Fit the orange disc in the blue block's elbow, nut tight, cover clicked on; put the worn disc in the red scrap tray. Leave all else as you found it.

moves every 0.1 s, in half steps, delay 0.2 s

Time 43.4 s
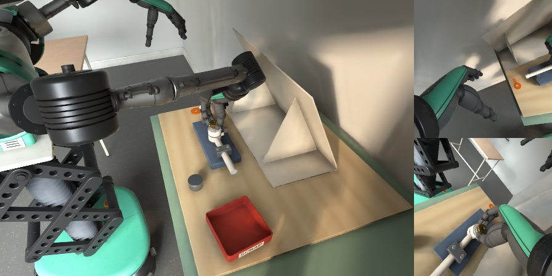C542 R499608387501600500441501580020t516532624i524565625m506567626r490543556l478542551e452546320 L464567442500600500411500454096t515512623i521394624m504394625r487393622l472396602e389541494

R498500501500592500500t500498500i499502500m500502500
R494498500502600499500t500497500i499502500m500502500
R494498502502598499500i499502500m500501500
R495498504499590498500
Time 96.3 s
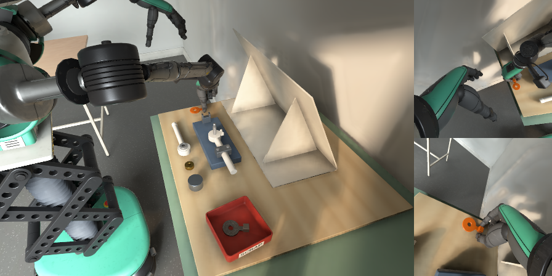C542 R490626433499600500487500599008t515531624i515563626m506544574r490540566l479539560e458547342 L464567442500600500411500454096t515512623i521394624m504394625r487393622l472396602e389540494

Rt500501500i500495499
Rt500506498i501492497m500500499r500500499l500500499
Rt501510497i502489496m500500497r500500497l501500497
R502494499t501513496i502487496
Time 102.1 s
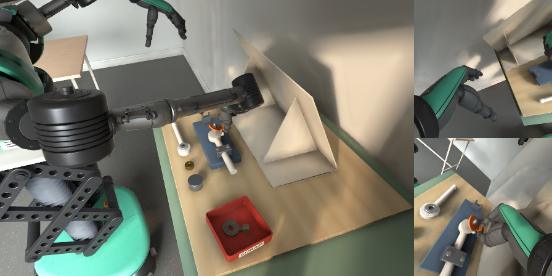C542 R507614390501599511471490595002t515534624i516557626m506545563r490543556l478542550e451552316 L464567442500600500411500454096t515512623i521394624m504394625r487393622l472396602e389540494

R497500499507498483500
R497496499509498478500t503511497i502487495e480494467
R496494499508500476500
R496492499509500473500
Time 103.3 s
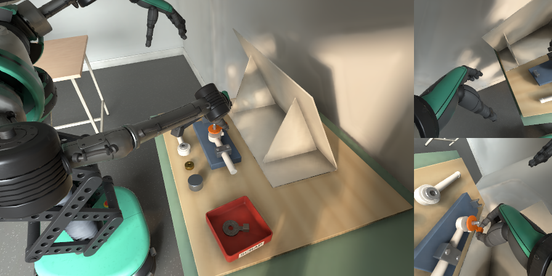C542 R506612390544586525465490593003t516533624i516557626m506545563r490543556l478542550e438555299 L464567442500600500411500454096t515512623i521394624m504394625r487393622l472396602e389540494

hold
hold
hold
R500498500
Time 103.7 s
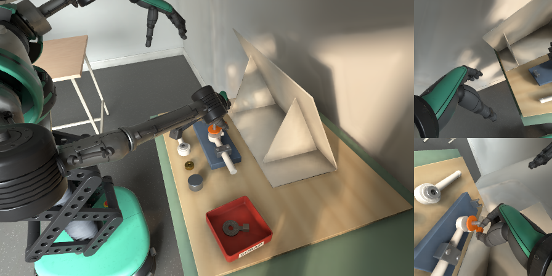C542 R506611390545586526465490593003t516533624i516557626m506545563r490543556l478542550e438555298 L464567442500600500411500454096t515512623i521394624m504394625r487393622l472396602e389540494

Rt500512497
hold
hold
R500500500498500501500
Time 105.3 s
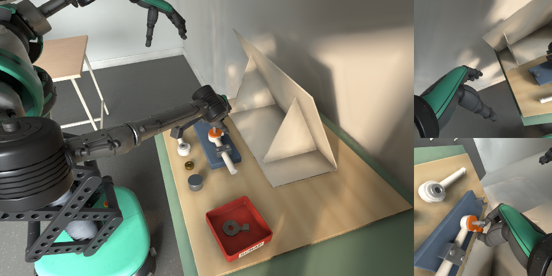C542 R506616390545587520465496594003t516533625i516557626m506545563r490543556l478542550e440553301 L464567442500600500411500454096t515512623i521394624m504394625r487393622l472396602e389540494

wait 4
Rt500506498i501494498
Rt501500500i500499500
Rt500499500i500501500
Rt500499500i500501500
Rt500498500i500502500
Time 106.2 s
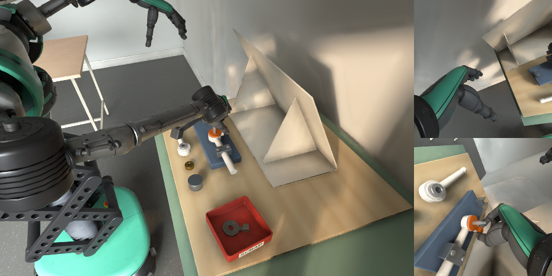C542 R506616390545587520465496594004t516532625i516557626m506545563r490543556l478542550e440553301 L464567442500600500411500454096t515512623i521394624m504394625r487393622l472396602e389540494

R500498500t500497500i500503500
R500494500t500492499i499510499m500498503r500500503l500498503
R500486500498500501500t499491500i499512500m500499503r500499504l500499503
R500474500496502508500t499495500i499509500m500499507r500497504l501498506
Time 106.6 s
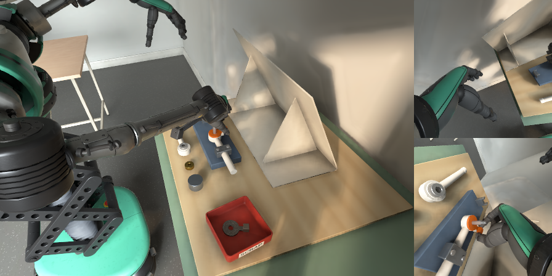C542 R506616390545587520465496594008t516529625i516560626m506545563r490543556l478542550e440553301 L464567442500600500411500454096t515512623i521394624m504394625r487393622l472396602e389540494

R501466502493502517500m500500505r500498505l501499503
R503462503489504529500m500500503r500500504
R508462504485508540500m500500502r500501503l500500502
R508464504480510545500m500500502r500500502
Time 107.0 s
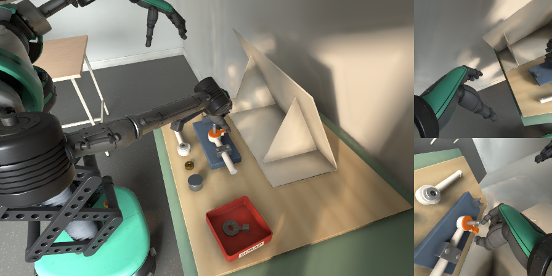C542 R506610390537591516467497594020t515522624i515572626m506544570r490540562l479540556e442550304 L464567442500600500411500454096t515512623i521394624m504394625r487393622l472396602e389540494

R508468504480508545500m500500502r500500502
R505478502484506533500m500500502l500500502
R503486503490504520500m500500502
R500492500495502510500m500500502
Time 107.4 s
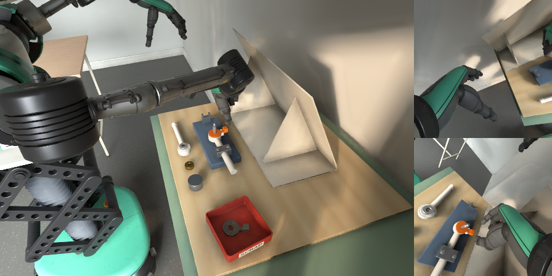C542 R507604390510599504473499596020t515522624i515572626m506543572r490540565l478539558e448544314 L464567442500600500411500454096t515512623i521394624m504394625r487393622l472396602e389540494

Rl501500501
hold
R500500500
hold
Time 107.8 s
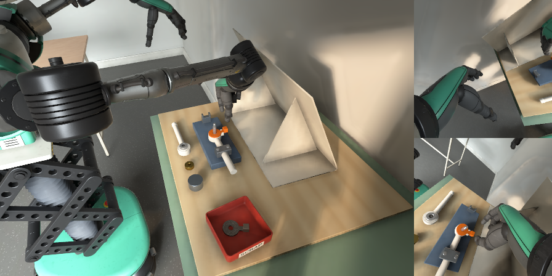C542 R507602390500600499474501597020t515522624i515572626m506543574r490541566l479539560e450543319 L464567442500600500411500454096t515512623i521394624m504394625r487393622l472396602e389540494

Rt500496501i501505501m500500505
Rt500486501i501516501m499502520
Rt500475500i503525500m497529543
Rt500472498i507526498m499552544
Rt500479497i507518497m501553525
Ri505508498m502536506
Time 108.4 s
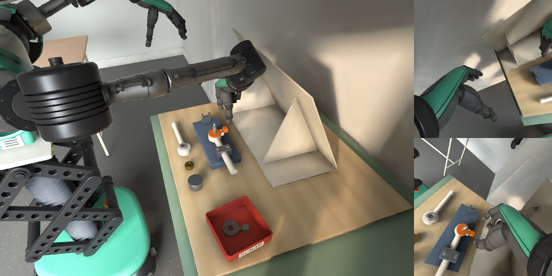C542 R507602390500600499474501597045t515508626i516588627m505548600r490541566l479539560e450543319 L464567442500600500411500454096t515512623i521394624m504394625r487393622l472396602e389540494

Rm502516500
hold
Rt500506502i500499501m500498500
R494496500502508499500t500512502i500493501m500492500
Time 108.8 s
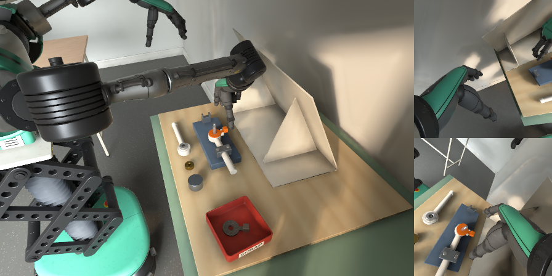C542 R507602390500600499474501597096t515488623i523606624m506604626r490541566l479539560e450543319 L464567442500600500411500454096t515512623i521394624m504394625r487393622l472396602e389540494

R485494499503518501500t500515501i500488501m500489500
R469494496500540500500t500511500i500491500m500489500
R450498497498564501500t500508499i500494498m500489499e449486429
R440498498500574500500t500510500i500493499m500488500
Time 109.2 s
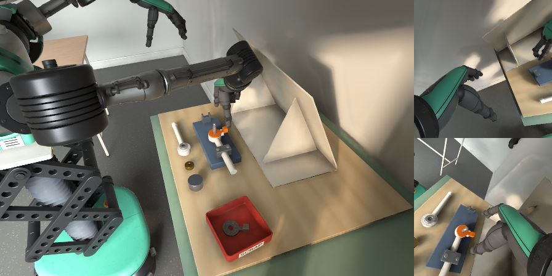C542 R505602390500600500481500598083t515499625i523597627m506598626r490541566l479539560e449543316 L464567442500600500411500454096t515512623i521394624m504394625r487393622l472396602e389540494

R439500501500574500500t500513500i500489500m500488500
R441498502500572500500t500512500i500488500m500488500
R441504502500570500500t500510500i500488500m500488500
R445508501500568500500t500508500i500488500m500493500
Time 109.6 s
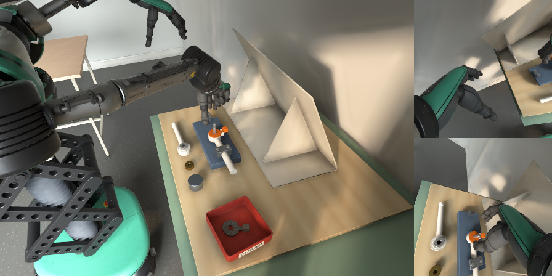C542 R493602390500600499537501593053t515515625i523583626m506581625r490541566l479539560e435540299 L464567442500600500411500454096t515512623i521394624m504394625r487393622l472396602e389540494

R453514500500560500500t500502500i500495500m500495500
R464522500500550500500t500503500i500495500m500497500
R470528500500542500500t501503499i500498499l500500499
R472532499498538501500t500501500i500499500
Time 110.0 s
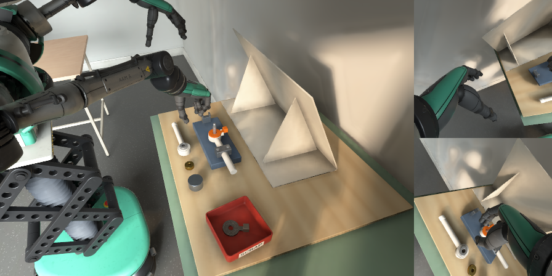C542 R483604390500600500571500570034t515523625i523572625m506571625r490541566l479539560e431538296 L464567442500600500411500454096t515512623i521394624m504394625r487393622l472396602e389540494

R472530499498534501500t500502500i500499500m500499500
R474530499500534500500t500505499i500497500m500497499r500500499l500500499
R478528499500528500500t500501500i500499500m500499500r500500501l500500501
R483528500500522500500t500499500m500501500
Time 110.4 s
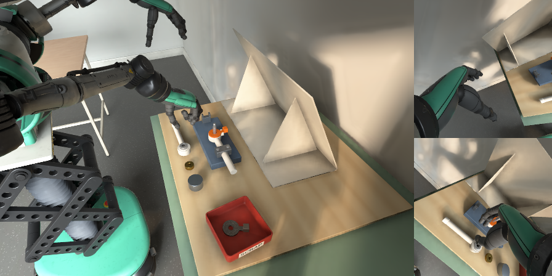C542 R476610390500600500588500547030t515524624i523570625m506569625r490541566l479539559e432535300 L464567442500600500411500454096t515512623i521394624m504394625r487393622l472396602e389540494

R489524500500512500500
R496516499500506500500
R497508499t500499500
hold
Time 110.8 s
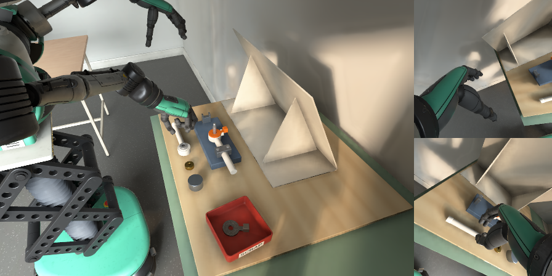C542 R473616390500600500595500532028t515526624i523569625m506569625r490541566l479539560e436534304 L464567442500600500411500454096t515512623i521394624m504394625r487393622l472396602e389540494

hold
hold
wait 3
R500502500500498500500
R499504498500496500500
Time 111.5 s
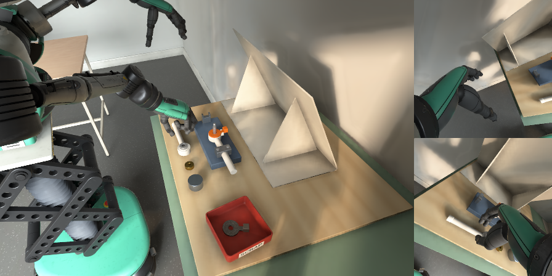C542 R473617390500600500595500531029t515525624i523569625m506569625r490541566l479539560e436534304 L464567442500600500411500454096t515512623i521394624m504394625r487393622l472396602e389540494

R497510497498496501500
R497516497500496500500
R497522497
R499524498500498500500
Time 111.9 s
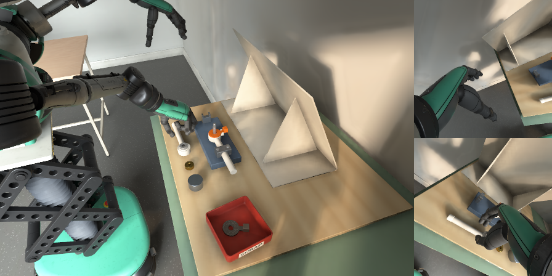C542 R472619389500600500594500533029t515525624i523569625m506569625r490541566l479539560e437535304 L464567442500600500411500454096t515512623i521394624m504394625r487393622l472396602e389540494

R500522500
R500520500
R498514501
R500510500
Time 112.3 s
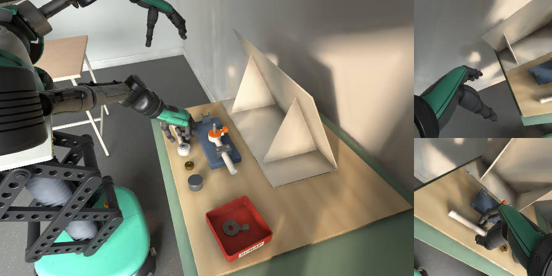C542 R472623389500600500594500535029t515525624i523569625m506569625r490541566l479539560e438536304 L464567442500600500411500454096t515512623i521394624m504394625r487393622l472396602e389540494

hold
hold
hold
hold
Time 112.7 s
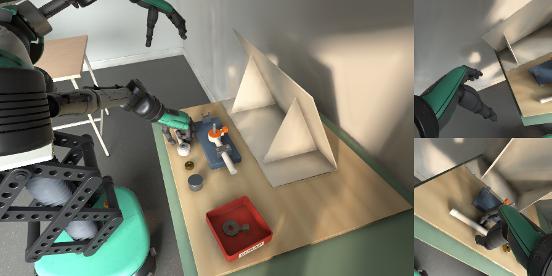C542 R472626389500600500594500535029t515525624i523569625m506569625r490541566l479539560e439537305 L464567442500600500411500454096t515512623i521394624m504394625r487393622l472396602e389540494

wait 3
Rt500504500i500496500m500495500
hold
Rt500504500i500495500m500495500
Rt500504500i500495500m500495500
Rt500504500i500495500m500495500
Ri500495500m500495500
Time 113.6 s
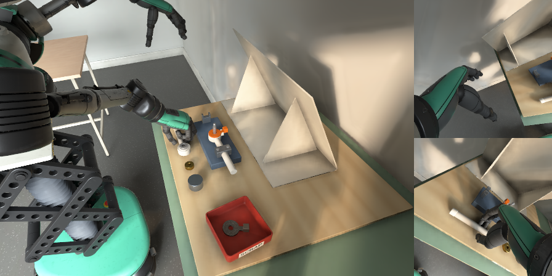C542 R472626389500600500594500535021t515528624i523565625m506564625r490541566l479539560e439537305 L464567442500600500411500454096t515512623i521394624m504394625r487393622l472396602e389540494

R497500499t500504500i500495500m500499500
Rt500503499i500499499m500498499
Rt501511497i499496498m500495497r500500498l500500498
Rt502518494i498492497m499491496r500500497
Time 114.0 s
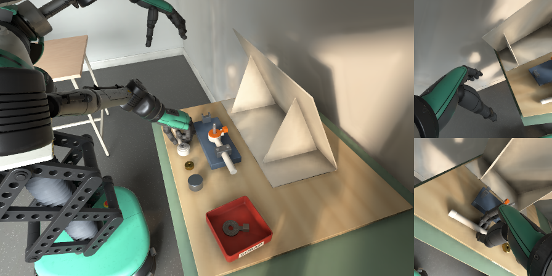C542 R472626389500600500594500535014t515531624i524560626m506560626r490541566l479539560e439537305 L464567442500600500411500454096t515512623i521394624m504394625r487393622l472396602e389540494

R500496500t502520493i498490497m499490496l501500497
R500490500i499489497m499489496r500500497
R501474502500502500500i499489496r500500497l501501497
R505456502t502520493
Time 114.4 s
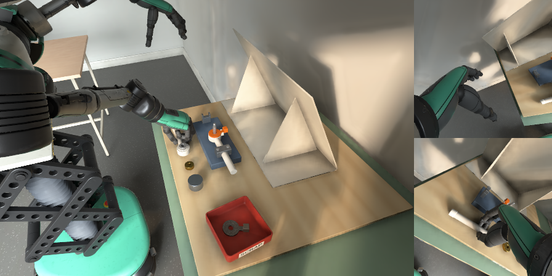C542 R472626389500600500594500535011t515533624i523559625m506559625r490541564l479539558e439537305 L464567442500600500411500454096t515512623i521394624m504394625r487393622l472396602e389540494

R517436507r499500497l500500498
R533424509l500500498
R552428515500502500500r500501497l500500498
R567440520
